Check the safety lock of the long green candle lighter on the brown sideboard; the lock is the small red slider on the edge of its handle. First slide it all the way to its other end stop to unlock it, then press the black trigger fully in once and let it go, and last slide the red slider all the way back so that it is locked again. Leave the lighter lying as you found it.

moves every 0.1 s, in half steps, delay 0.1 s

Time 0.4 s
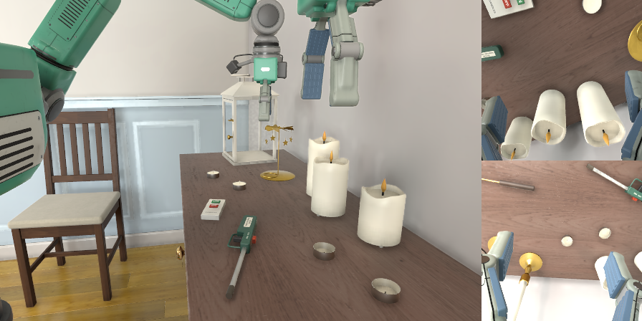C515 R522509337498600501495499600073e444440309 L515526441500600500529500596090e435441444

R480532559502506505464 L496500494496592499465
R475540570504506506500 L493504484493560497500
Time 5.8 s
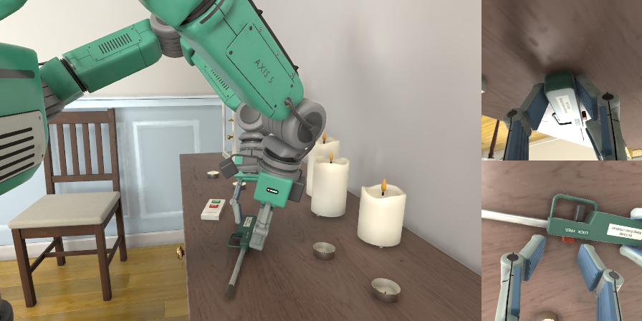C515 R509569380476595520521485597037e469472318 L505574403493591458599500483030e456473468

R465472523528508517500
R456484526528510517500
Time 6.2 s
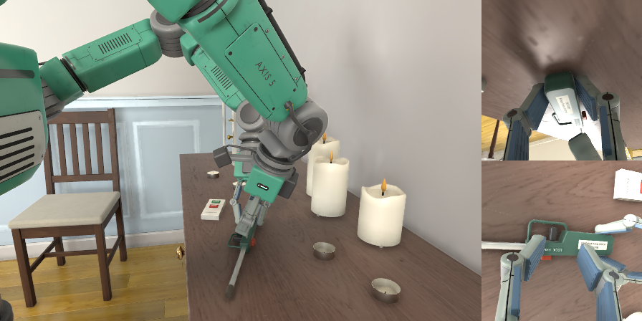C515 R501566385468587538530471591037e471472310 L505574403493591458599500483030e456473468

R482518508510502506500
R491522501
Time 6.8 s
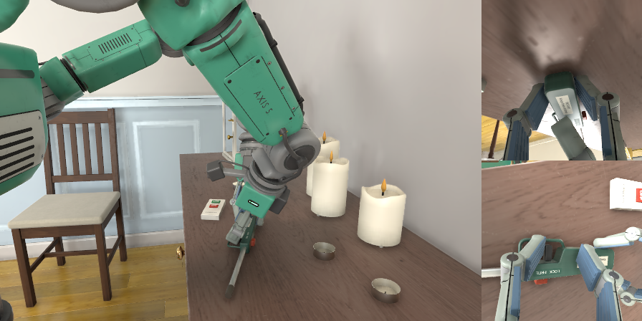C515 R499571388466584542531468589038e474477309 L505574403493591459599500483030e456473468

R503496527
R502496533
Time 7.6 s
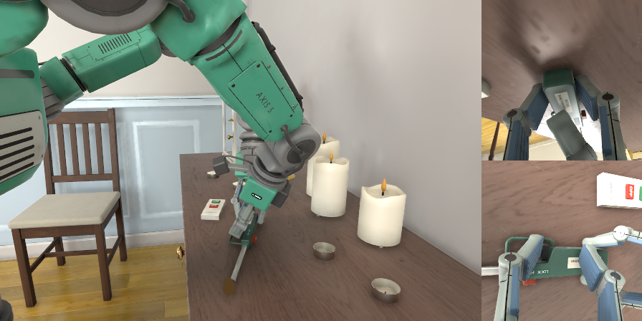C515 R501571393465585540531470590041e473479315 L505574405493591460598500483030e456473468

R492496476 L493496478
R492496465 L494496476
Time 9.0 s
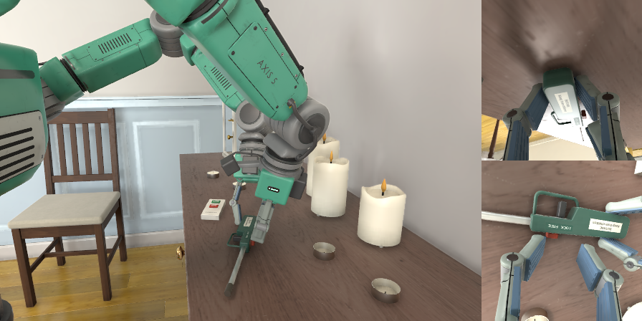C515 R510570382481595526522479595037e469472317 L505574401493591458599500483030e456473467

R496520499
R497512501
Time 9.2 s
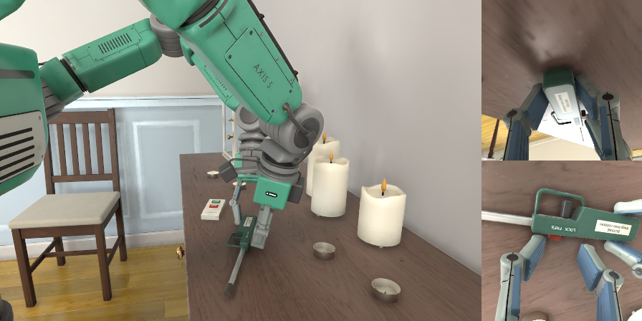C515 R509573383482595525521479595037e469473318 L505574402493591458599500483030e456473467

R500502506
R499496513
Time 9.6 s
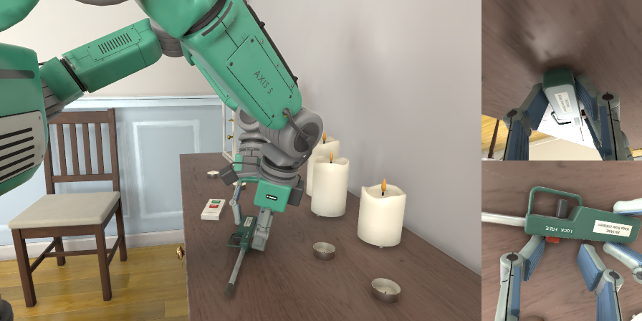C515 R510573385482595524521479596038e469475320 L505574402493591458599500483030e456473467

R499498513
R500496506
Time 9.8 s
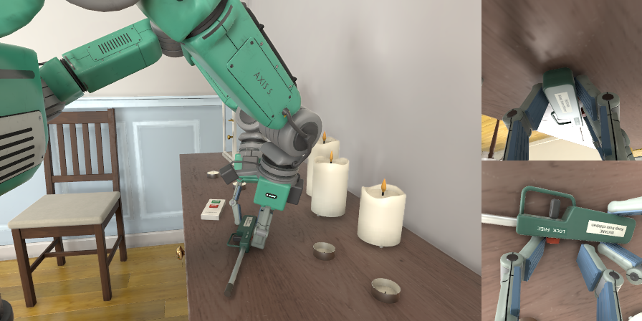C515 R510573386482595524521480596038e469475322 L505574402493591459599500483030e456473467

hold
hold
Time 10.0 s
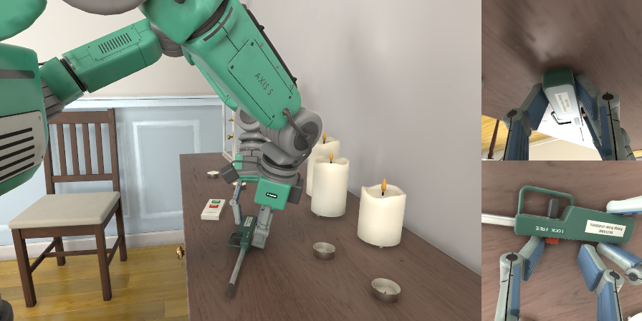C515 R510573387482595524521480596038e469476322 L505574402493591459599500483030e456473467

R498494493
R498488484 L498498495498500499530
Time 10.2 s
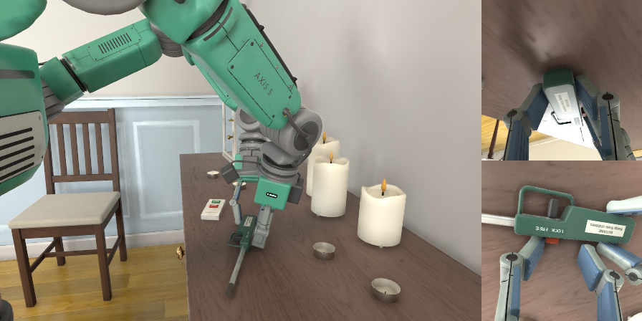C515 R510573386482595524521480596038e469475321 L505574402493591459599500483030e456473467

R498474482
R498458484
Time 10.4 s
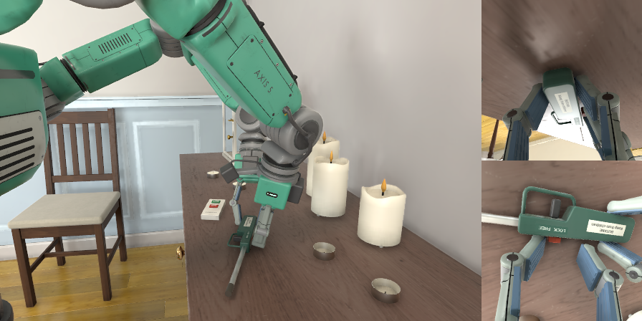C515 R510571385482595525521479595037e469473320 L505574401493590458599500483030e456473467

R495442481
R490432475
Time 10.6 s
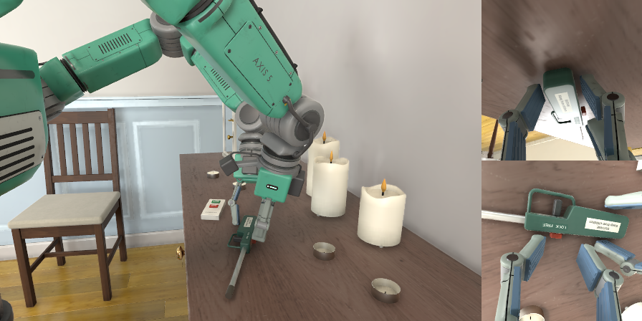C515 R510566383482595525522479595037e467470318 L505574401493590458599500483060e456473467

R487428467
R484426464500500500540 L497494497
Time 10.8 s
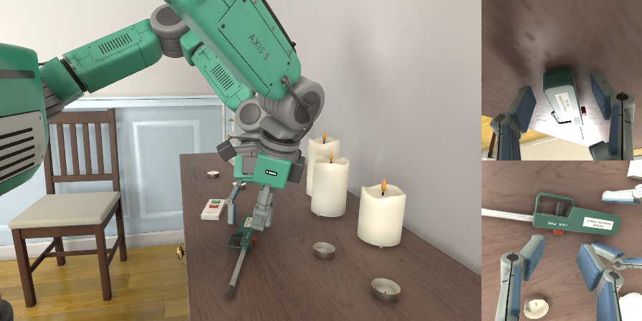C515 R509559380482595525522479595037e465464315 L505574401493590458599500483061e456473467

R482432463500500500540 L498482499
R483440466500500500540 L499466504500500500540
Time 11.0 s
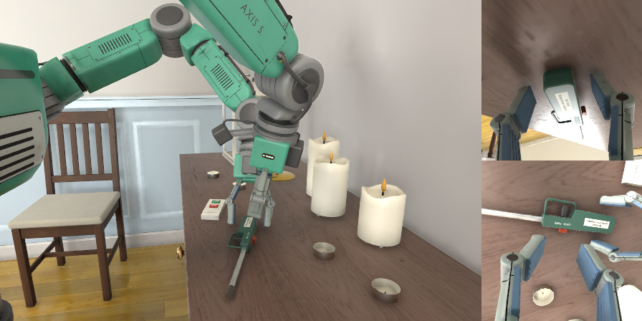C515 R507552377483595525522479595037e462458311 L505573401493590458599500483061e456473468

R484454470500500500540 L500446511500500500540
R487464478500500500540e493486478 L501430513500500500540
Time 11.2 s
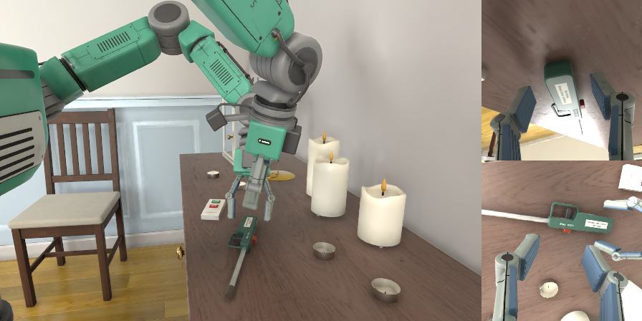C515 R506547374483595525522479595073e460455308 L505569403493590458599500483061e454470469

R489476483499500502540 L502418518501500498540
R494486489499500502539 L501418520502500501540
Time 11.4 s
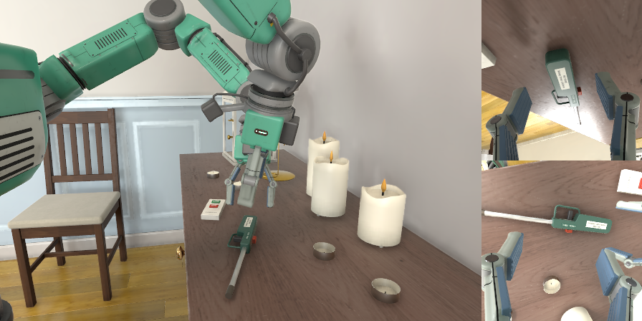C515 R505544372483595525522479595081e459453306 L505560405493590458599499483093e451467471

R496492494 L500430517502500501523
L502448511
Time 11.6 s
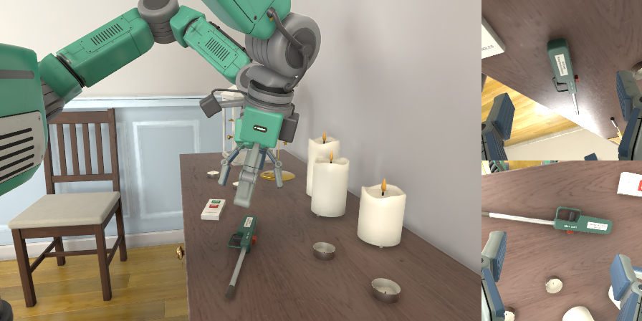C515 R504544371482595525522479595116e459453306 L505553407493591458599500483101e447463472

L500470504
hold
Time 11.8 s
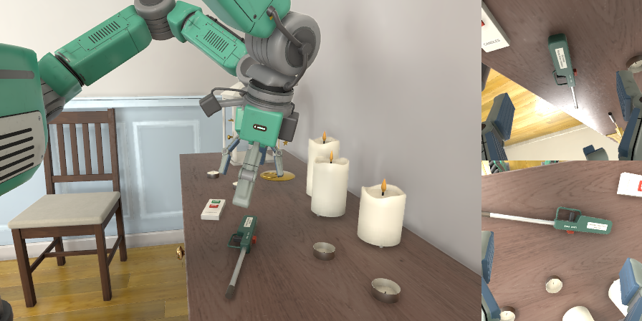C515 R504544371482595525522479595116e459453306 L506550407493591458599500483101e446462472

hold
L498498499
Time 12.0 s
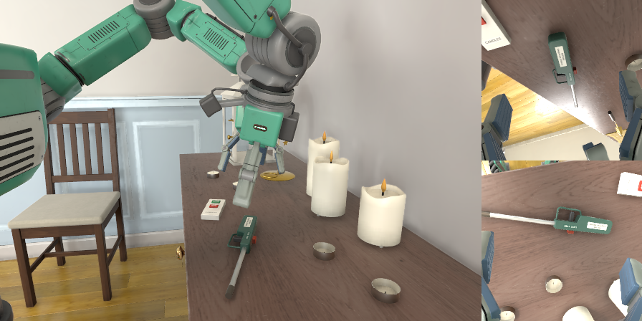C515 R504544371482595525522479595116e459453306 L506550407493591458599500483116e446462472

hold
hold
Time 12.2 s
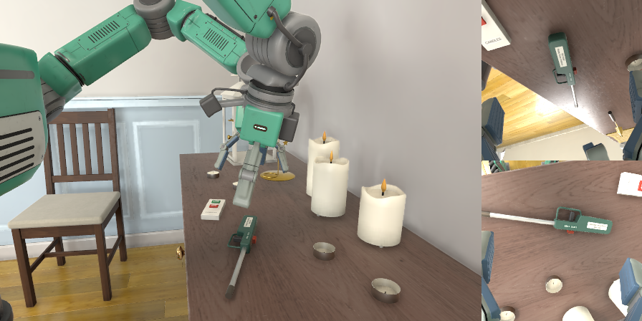C515 R504544371482595525522479595116e459453306 L506550408493591458599500483116e446462473

hold
hold
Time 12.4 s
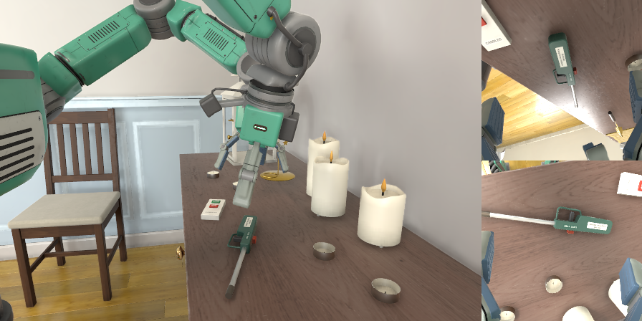C515 R504544371482595525522479595116e459453306 L506550408493591458599500483116e446462473

hold
hold
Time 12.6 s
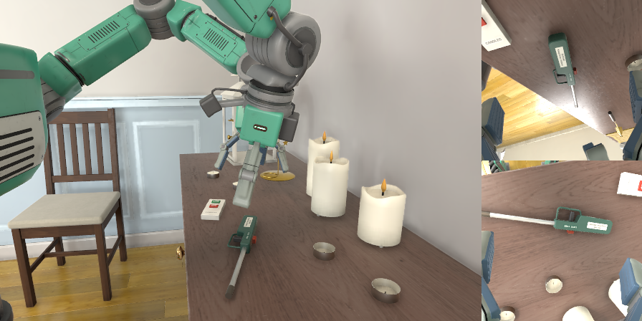C515 R504544371482595525522479595116e459453306 L506550408493591458599500483116e446462473

hold
hold
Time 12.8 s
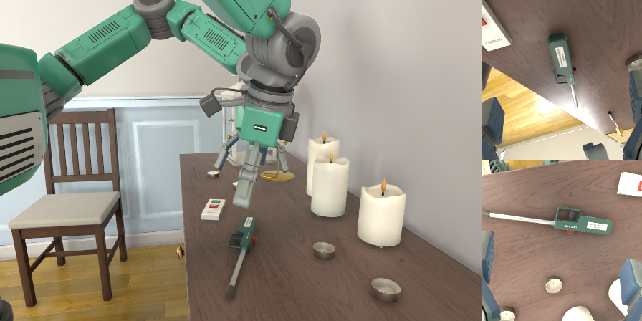C515 R504544371482595525522479595116e459453306 L506550408493591458599500483116e446462473

hold
hold
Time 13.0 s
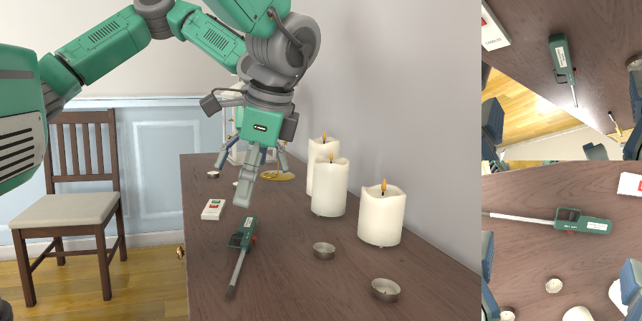C515 R504544371482595525522479595116e459453306 L506550408493591458599500483116e446462473

hold
hold
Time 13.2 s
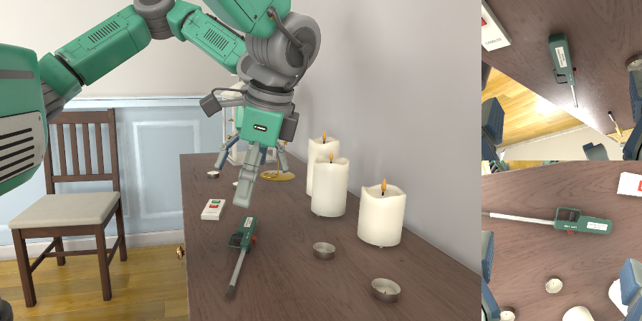C515 R504544371482595525522479595116e459453306 L506550408493591458599500483116e446462473

hold
hold
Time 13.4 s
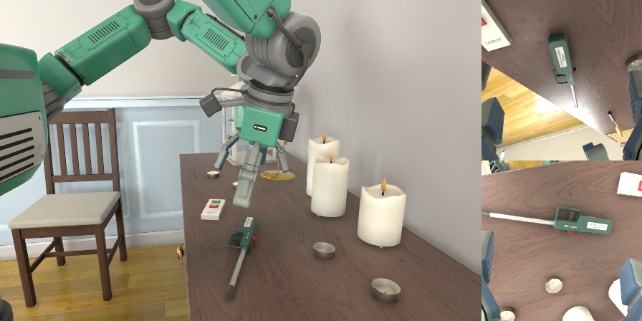C515 R504544371482595525522479595116e459453306 L506550408493591458599500483116e446462472

hold
hold
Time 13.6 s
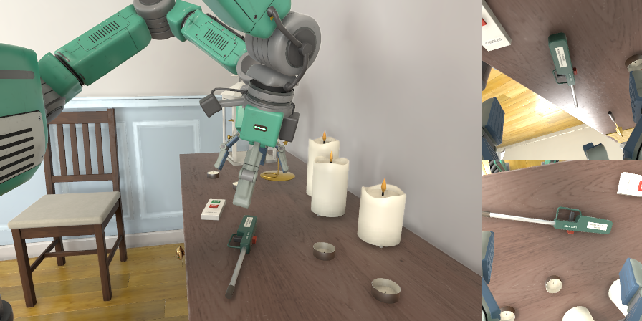C515 R504544371482595525522479595116e459453306 L506550408493591458599500483116e446462472

done
